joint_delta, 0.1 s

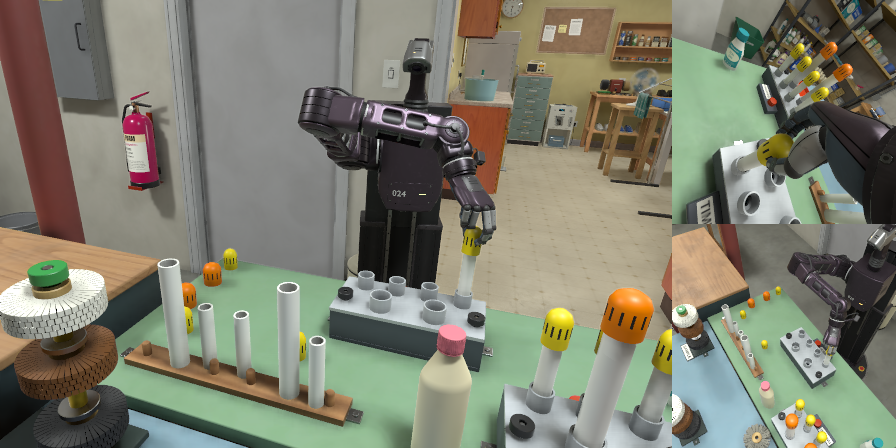R joints 117 16 -100 107 78 -65 71, 465 93 1116, 2 -1 -100, 89 46 2, 29, tips 13 17 104, 20 59 105, 5 59 105, -8 35 48, -18 35 43. Torso joints 677. Base. Camera 1281 -122 1451, -93 -6 -37, -8 100 3

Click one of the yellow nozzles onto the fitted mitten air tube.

R492499494502491503504486t501516496i499493498m500491497r500500501l500500500 B500500500
